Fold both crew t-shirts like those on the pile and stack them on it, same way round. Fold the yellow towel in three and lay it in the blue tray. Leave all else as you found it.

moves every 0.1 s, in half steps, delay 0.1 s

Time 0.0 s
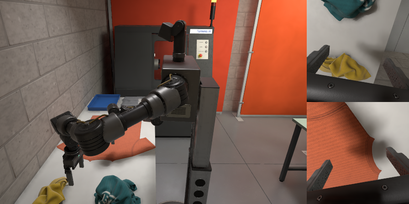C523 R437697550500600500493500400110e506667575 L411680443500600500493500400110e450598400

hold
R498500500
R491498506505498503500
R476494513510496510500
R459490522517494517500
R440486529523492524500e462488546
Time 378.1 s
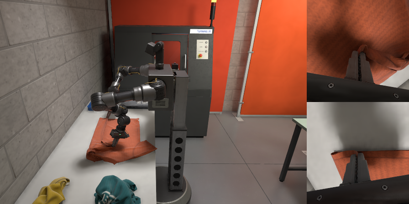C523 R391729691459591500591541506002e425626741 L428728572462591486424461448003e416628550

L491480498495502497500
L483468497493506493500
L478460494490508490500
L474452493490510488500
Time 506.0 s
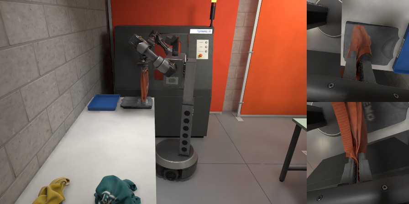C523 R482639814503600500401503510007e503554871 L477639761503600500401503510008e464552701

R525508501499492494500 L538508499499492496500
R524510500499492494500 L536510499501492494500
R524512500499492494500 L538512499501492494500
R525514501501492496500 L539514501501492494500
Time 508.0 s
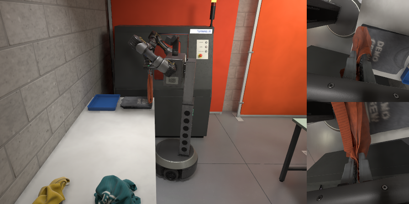C523 R493645814510599500401510500007e501557872 L493645761510599500401510500008e462554706

hold
R500500500
R500506500 L500506500
R500514500500498498500 L500514500500500498500
R498524500499498496500 L498522498501500496500
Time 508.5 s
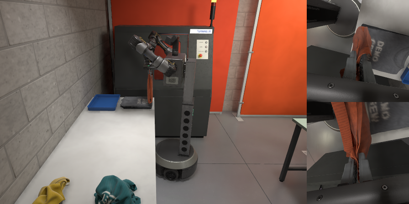C523 R493645814510599500401510500007e500557872 L493645761510599500401510499008e462555706

R494530501 L496528499501498496500
R492534501501500496500 L492532500501498494500
R490534500501500494500e480520492 L490534500
R488532500501500494500 L486534499501500494500
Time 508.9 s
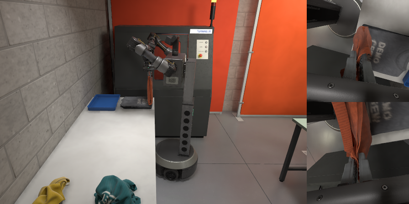C523 R492651814513599500401513499007e497561872 L492650761513599500401513499008e458559707

R484530499499500494500 L484530499501500494500
R478528500499500494500 L479528498501500494500
R473528499501498494500 L475528499499500494500
R471526499501498494500 L471528499499498494500
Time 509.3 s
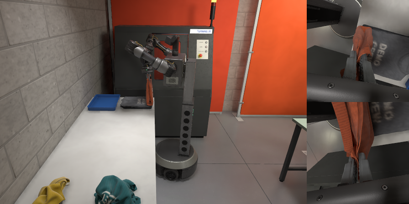C523 R489657814517599500401517499007e493565871 L489656761517599501401517500008e454566706

R471526497501500494500 L469528498499498494500
R471528499499500494500 L471526497501500494500
R473528499499500494500 L473528499501500494500
R473528499 L473528499
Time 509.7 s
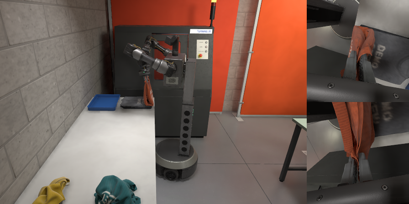C523 R483662814521598500402521499007e489570868 L483662761521598500402521499008e451572704

R475528499501500496500 L475530499499498496500
R477530498 L477528498499500496500
R479530498501498496500 L477530498501500496500
R477530498499498496500 L477530496501500496500e491522494
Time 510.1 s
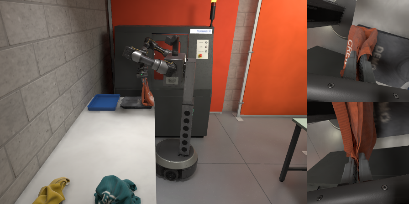C523 R478667813524597500403524499007e485575866 L479668761524597500403524499008e448577703

R477530498499500496500 L479532496e491520498
R477532496499500496500 L479530496499500496500
R479532496501500496500 L479530498499500496500
R479532498501500496500 L479530496499500496500
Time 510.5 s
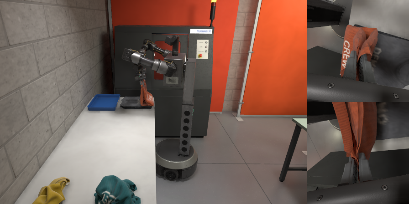C523 R474673813527596500404527499007e482579863 L474673760527596500404527500008e446582703

R479530496499500496500 L479532496501500496500
R481530495 L481530495501498496500
R483528497499500496500 L483528497499498496500
R487522498 L485522497
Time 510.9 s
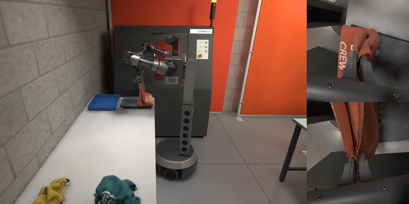C523 R470680812529596500404529499007e479584860 L470680760530595501405530500008e445587702

R491518498 L489518498500500498500
R494510499
hold
hold
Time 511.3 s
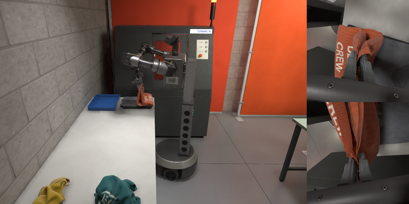C523 R468683812531595500405531499007e477587858 L468683759531595501405531499008e444590702

hold
hold
L500500500
L500500502
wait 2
